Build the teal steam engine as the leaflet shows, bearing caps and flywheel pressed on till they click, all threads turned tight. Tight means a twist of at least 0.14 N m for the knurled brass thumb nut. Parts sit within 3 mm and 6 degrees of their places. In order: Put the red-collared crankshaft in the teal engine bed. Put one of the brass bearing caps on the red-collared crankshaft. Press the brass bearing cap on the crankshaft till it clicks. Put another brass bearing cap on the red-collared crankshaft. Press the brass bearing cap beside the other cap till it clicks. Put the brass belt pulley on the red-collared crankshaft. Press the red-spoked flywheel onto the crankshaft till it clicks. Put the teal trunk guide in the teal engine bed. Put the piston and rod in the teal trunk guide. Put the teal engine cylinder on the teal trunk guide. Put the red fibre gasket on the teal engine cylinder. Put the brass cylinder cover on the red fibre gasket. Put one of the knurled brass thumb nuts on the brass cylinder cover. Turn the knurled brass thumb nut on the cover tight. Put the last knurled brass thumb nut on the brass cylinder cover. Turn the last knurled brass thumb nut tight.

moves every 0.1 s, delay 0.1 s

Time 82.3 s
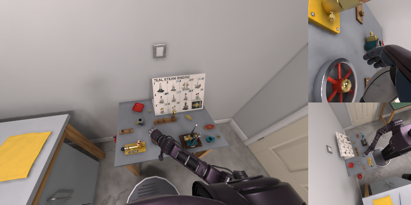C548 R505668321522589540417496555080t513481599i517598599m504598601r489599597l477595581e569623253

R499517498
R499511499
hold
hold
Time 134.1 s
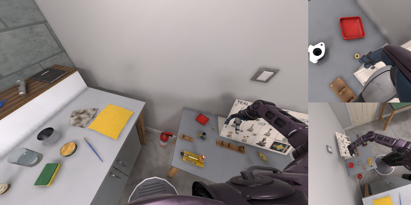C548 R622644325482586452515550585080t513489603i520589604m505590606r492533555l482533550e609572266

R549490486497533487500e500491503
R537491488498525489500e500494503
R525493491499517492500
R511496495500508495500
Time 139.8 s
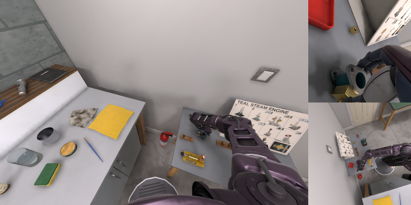C548 R591682332502597474600500509042t513512605i520567605m505567605r492534554l482533549e579591295

R500485500t502523495i499486498m500488497r500500498l501500498
R500480500r500500498e511483503
R500480499r500500498l500500498e509481505
R499486499r500500498l500500498e505487504
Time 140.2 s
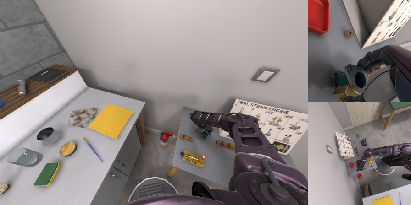C548 R591677332502597474600500509040t513513605i521566605m505566605r492534552l483533547e582587295

Re502495501
Rm500490498r500500498l500500498
R499499499
hold
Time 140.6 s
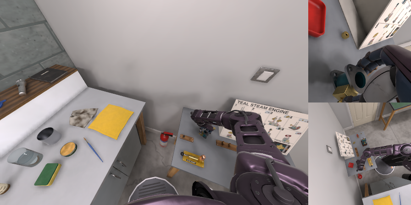C548 R591675332502597474600500509040t513513605i521566605m505566605r492533550l482533545e583584296

R498497498500498499500m500490497r500501499l500501499
R497495498500494500500e504492502
R496492496500489500500e508487501
R495489495500484501500e513485497
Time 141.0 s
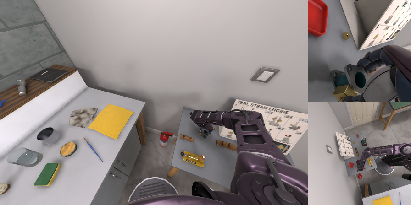C548 R590674332504597474599500514040t513513605i521566605m505565605r492534548l482534544e584583296

R494487494500481501500r500501499l500501499e515487494
R494487494500480501500e515486493
R494488494500480501500e514488492
R493488494500481501500
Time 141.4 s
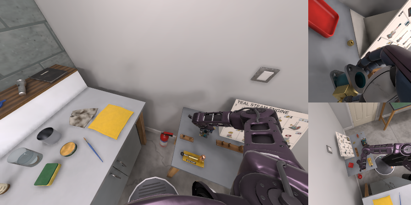C548 R588669330509597476592501540040t513513605i521566605m505565605r492535548l482535543e589577294

R493488494500481501500r499501499
R494487494500480500500
R495488494499482500500
R495490495499485501500
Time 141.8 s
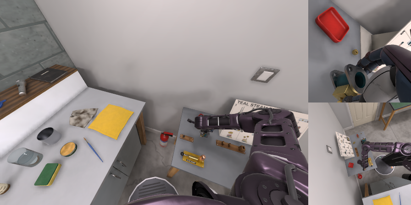C548 R586665328515597479577502563040t513513605i521566605m505565605r491536547l482535543e594573290

R496494497500490501500
hold
hold
hold
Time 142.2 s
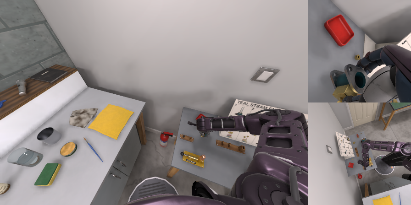C548 R585663327516597481569503572040t513513605i521566605m505565605r491536547l482535543e597571288

R499498499 B499497498
B496490494
B491480487
B486469480
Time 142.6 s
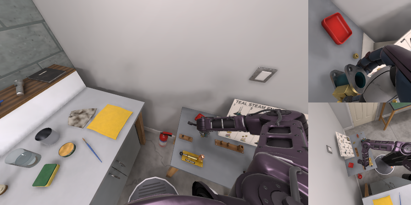C548 R586663327517597480570503572040t513513605i521566605m505565605r491536547l482535543e598570288

B481459473
B478452468
B476447465
B474444463
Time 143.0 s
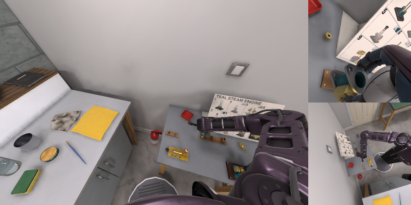C548 R586663327516597480570503572040t513513605i521566605m505565605r491536547l482535543e594570289

B474444463
B475446464
R498498499 B477451467
B480457471
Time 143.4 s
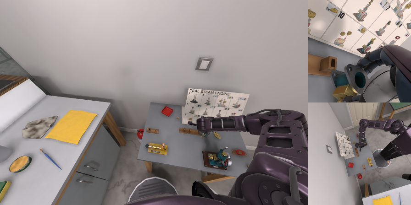C548 R585663327516597481570503572040t513513605i521566605m505565605r491536547l482535543e593571290

B485466478
B489475484
B494486491
hold
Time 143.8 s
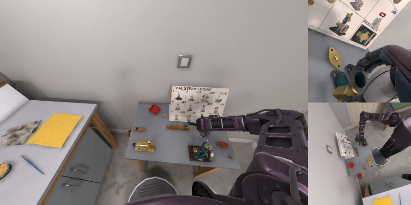C548 R584663327516597481570503572040t513513605i521566605m505565605r491536547l482535543e595571289

hold
hold
hold
hold
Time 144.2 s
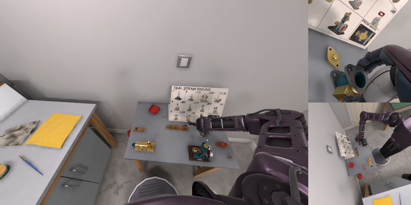C548 R585663327517597481570503572040t513513605i521566605m505565605r491536547l482535543e598571288

hold
hold
hold
R499496497500496500500
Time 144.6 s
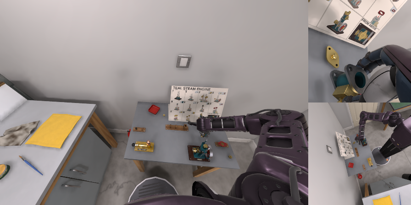C548 R585663327516597481570503572040t513513605i521566605m505565605r491536547l482535543e597571288

R500493495500491500500
R501489493500485500500
R500487491500482501500
R500485490500480501500
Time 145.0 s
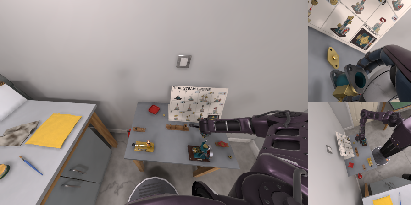C548 R586660325519597483558503581040t513513605i521566605m505565605r491536547l482535543e600569285

R500485490500480501500
R500485490500480501500
R500486490500480501500
R500486490500480501500
